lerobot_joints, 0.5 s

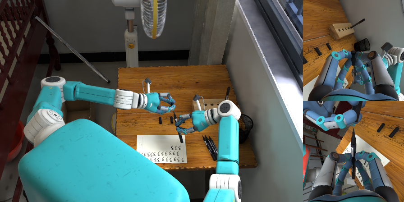R joints 61 2 -16 59 78 -99 108, 479 59 786, -41 72 -56, 22 -52 -83, 11, tips 0 -12 121, 13 0 121, 0 12 121, -12 0 121. L joints 47 57 -50 127 21 -47 -113, 521 130 832, 74 -53 -41, 46 -4 88, 12, tips 0 13 122, 13 0 122, 0 -13 122, -13 0 121. Torso joints 296. Base. Camera -204 -346 1773, 53 43 -73, 62 -78 0
{"right_j1.pos": 60.5, "right_j2.pos": 2.1, "right_j3.pos": -15.9, "right_j4.pos": 58.9, "right_j5.pos": 78.0, "right_j6.pos": -98.5, "right_j7.pos": 108.5, "right_grip.pos": 9, "right_thumb_x.pos": 0.0, "right_thumb_y.pos": -12.3, "right_thumb_z.pos": 121.3, "right_index_x.pos": 12.6, "right_index_y.pos": 0.0, "right_index_z.pos": 121.5, "right_middle_x.pos": 0.0, "right_middle_y.pos": 12.5, "right_middle_z.pos": 121.1, "right_ring_x.pos": -12.4, "right_ring_y.pos": 0.0, "right_ring_z.pos": 121.4, "left_j1.pos": 46.5, "left_j2.pos": 57.4, "left_j3.pos": -49.6, "left_j4.pos": 126.8, "left_j5.pos": 21.1, "left_j6.pos": -46.6, "left_j7.pos": -113.4, "left_grip.pos": 10, "left_thumb_x.pos": 0.0, "left_thumb_y.pos": 12.7, "left_thumb_z.pos": 121.6, "left_index_x.pos": 13.1, "left_index_y.pos": 0.0, "left_index_z.pos": 121.7, "left_middle_x.pos": 0.0, "left_middle_y.pos": -13.0, "left_middle_z.pos": 121.6, "left_ring_x.pos": -13.1, "left_ring_y.pos": 0.0, "left_ring_z.pos": 121.5, "t1.pos": 295.7, "forward.pos": 0.0, "left.pos": 0.0, "turn_left.pos": 0.0}

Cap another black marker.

{"right_j1.pos": 62.4, "right_j2.pos": 1.4, "right_j3.pos": -15.4, "right_j4.pos": 56.4, "right_j5.pos": 78.4, "right_j6.pos": -98.3, "right_j7.pos": 107.9, "right_grip.pos": 0, "right_thumb_x.pos": 0.0, "right_thumb_y.pos": 8.6, "right_thumb_z.pos": 107.1, "right_index_x.pos": -17.5, "right_index_y.pos": 0.0, "right_index_z.pos": 98.0, "right_middle_x.pos": 0.0, "right_middle_y.pos": -16.3, "right_middle_z.pos": 99.2, "right_ring_x.pos": 17.3, "right_ring_y.pos": 0.0, "right_ring_z.pos": 98.6, "left_j1.pos": 45.0, "left_j2.pos": 56.8, "left_j3.pos": -48.9, "left_j4.pos": 126.9, "left_j5.pos": 18.1, "left_j6.pos": -44.8, "left_j7.pos": -113.1, "left_grip.pos": 0, "left_thumb_x.pos": 0.0, "left_thumb_y.pos": -8.3, "left_thumb_z.pos": 107.6, "left_index_x.pos": -17.1, "left_index_y.pos": 0.0, "left_index_z.pos": 98.3, "left_middle_x.pos": 0.0, "left_middle_y.pos": 17.3, "left_middle_z.pos": 98.2, "left_ring_x.pos": 17.5, "left_ring_y.pos": 0.0, "left_ring_z.pos": 98.0, "t1.pos": 295.7, "forward.pos": 0.0, "left.pos": 0.0, "turn_left.pos": 0.0}
